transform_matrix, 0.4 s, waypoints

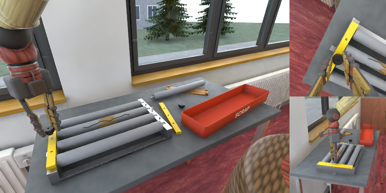R 637 336 956, 0 0 -100, 28 -96 0, 27. Camera 141 354 1254, 68 -57 -46, -66 -75 -3
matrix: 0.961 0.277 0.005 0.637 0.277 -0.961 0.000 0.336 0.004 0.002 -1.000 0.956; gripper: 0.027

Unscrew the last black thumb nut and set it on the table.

matrix: 0.988 0.157 0.008 0.683 0.157 -0.988 -0.002 0.300 0.008 0.004 -1.000 0.976; gripper: 0.019
